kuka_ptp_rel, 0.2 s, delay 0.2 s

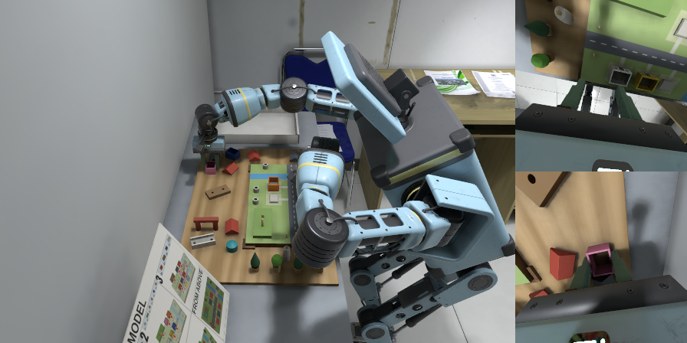R joints 132 17 -121 41 -62 79 108, 696 -245 32, 0 0 -100, 100 2 0, 35. L joints 136 29 -86 131 106 -90 103, 334 83 121, 0 0 -100, 1 -100 0, 55. Torso joints 332. Base. Camera 473 1008 952, 3 -80 -60, -100 -3 -1

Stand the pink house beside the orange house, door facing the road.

R: PTP_REL {A1 0.91, A2 0.08, A3 0.21, A4 0.11, A5 0.10, A6 0.94, A7 0.02}
R: GRIP(30.2)
L: PTP_REL {A1 0.01, A2 0.02, A3 0.02, A4 0.06, A5 0.01, A6 0.01, A7 0.04}
